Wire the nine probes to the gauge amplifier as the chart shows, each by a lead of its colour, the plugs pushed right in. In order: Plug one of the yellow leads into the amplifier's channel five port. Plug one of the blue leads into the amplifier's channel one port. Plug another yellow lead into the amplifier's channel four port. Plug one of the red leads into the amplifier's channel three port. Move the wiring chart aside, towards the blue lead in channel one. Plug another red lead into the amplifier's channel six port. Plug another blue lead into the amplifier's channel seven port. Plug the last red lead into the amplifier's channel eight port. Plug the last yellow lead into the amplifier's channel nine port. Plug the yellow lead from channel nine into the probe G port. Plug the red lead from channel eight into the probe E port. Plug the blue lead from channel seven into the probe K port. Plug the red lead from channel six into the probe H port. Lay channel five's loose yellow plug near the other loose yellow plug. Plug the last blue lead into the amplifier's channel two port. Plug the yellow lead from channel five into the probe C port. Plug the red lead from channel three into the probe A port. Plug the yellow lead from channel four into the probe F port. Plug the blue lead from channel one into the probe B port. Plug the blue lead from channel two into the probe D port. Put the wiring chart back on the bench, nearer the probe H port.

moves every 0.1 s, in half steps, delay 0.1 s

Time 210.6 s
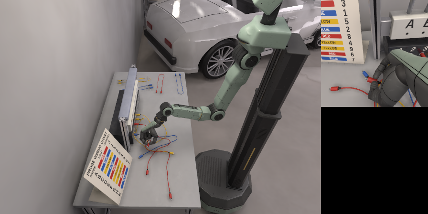C542 R476765456503581441410528534000t522542629i524567632m508554576r487552567e586735497

R474490602503534491500
R474486602501534494500
R476486599501536494500
R476486599503536495500
R476486599503538495500
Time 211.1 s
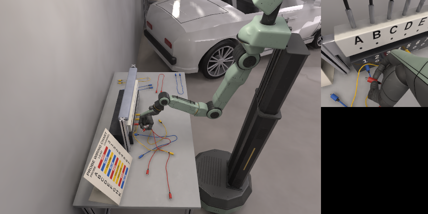C542 R469762484488581443428533561000t522542629i524567632m508554576r487552567e583734501

R478486601501538496500
R482488600502540498500
R484492600504542497500
R488496599504544497500
R494504598502546500500
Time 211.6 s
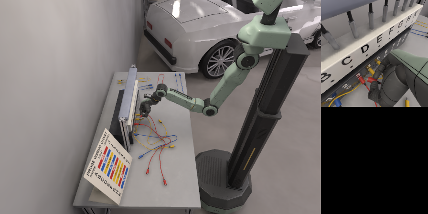C542 R463759513470582451458534584000t522542629i524567632m508554576r487552567e578733506

R501516595500548500500
R508534586500548500500
R508548574502546500500
R501554553502536500500
R489550530502524502500
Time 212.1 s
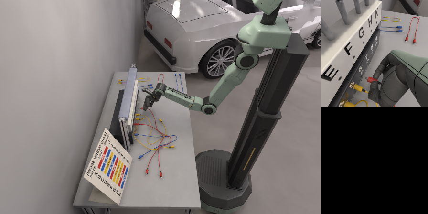C542 R463767537453582468497535594000t522542629i524567632m508554576r487552567e577732509

R482538513502514502500
R480522503
R488510500
Rt503517491
Rt503513493i503486491m500500499r500500499
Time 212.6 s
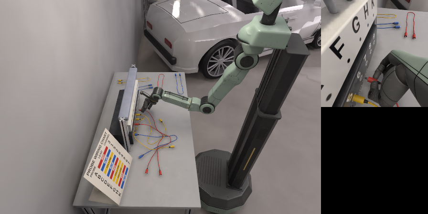C542 R459775540450582473505534594000t522542629i524567632m508554576r487552567e574731509

Rt502509496i502490494
hold
R498500500500498498500
R496500501499496496500m500500501r500500501
R496500501499494496500
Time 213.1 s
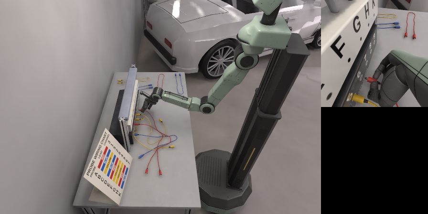C542 R459775540451582472504534594000t522542629i524567632m508554575r487552566e574731509

R498500500500494498500
R498500500502494498500
R496500501501496496500
R494500499500498498500
R492500499
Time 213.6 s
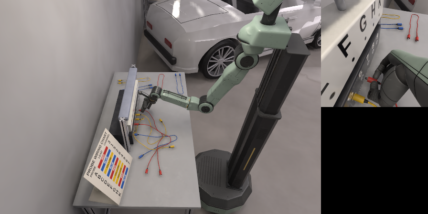C542 R458775540455584470501534594000t522541629i524567632m508554576r487552567e572730510

R492500501
R492498501
R492500499
R492500499
hold
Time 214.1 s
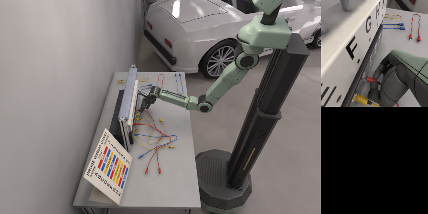C542 R456775540455584470501534594000t522541629i524567632m508554576r487552567e570729511

Rt502511495i503489493
Rt502513494i503487492
Rt502515492i502485490
Rt502516491i501483489
Rt503518490i500481487
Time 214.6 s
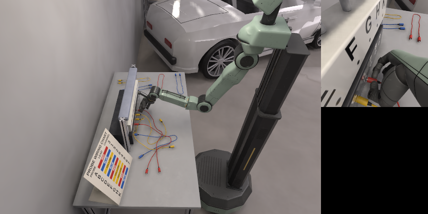C542 R456775541455584470501534594000t522542629i529567632m508554576r487552567e569729511

Rt504519490
Rt504517491i503482489
Rt504513493i503486491m500500499r500500499
Rt503509496i502490494
R498500500t503510495i502489493
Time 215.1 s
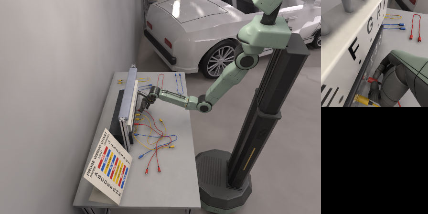C542 R456775540454584470501534594000t521542629i524567632m508554575r487552567e569729511

R494498499i502490494
R492496499t503511495i502489493m500500501r500500501
R488496500t503513494i503487492
R488498498t503515493i503485491
R486498498t504517492i503483489
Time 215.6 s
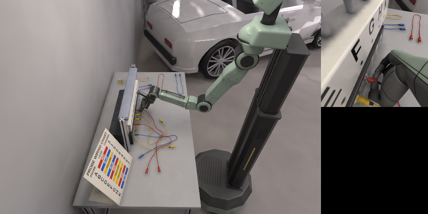C542 R455774540455584470501534594000t521542629i526567632m508554576r487552567e568729511

R483498497t504518491i502481487
R483498497t505519490i502480486
R484498499t506519490
R488498498i504481487
R494498499
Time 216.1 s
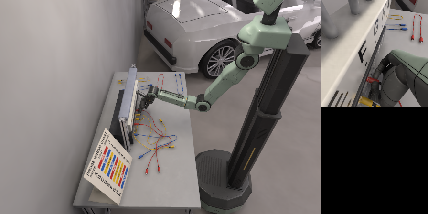C542 R453774540455584470501534594000t520542629i525567632m508554576r487552567e567728511

R502500500
R508500501
Rt505518491i504482488
Rt504518490
Rt504519490i504481487
